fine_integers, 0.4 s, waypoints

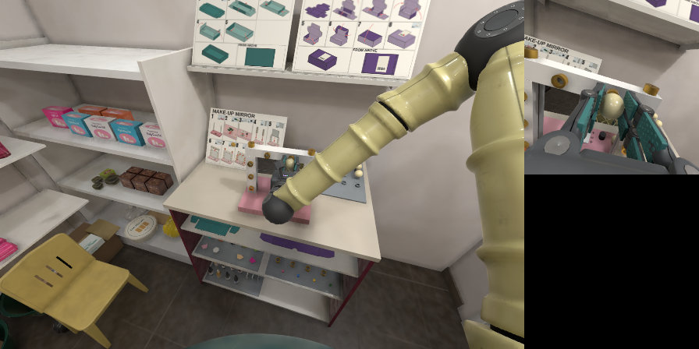R 729 -62 247, 98 -19 -8, -19 -98 1, 32. Base. Camera 136 4 677, 78 4 -63, 5 -100 0
72871,-6202,24742,22112,-2057,20309,3173,0,0,0

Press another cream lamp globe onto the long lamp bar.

74500,-6547,24319,22130,-2049,20291,0,-1,1,-3
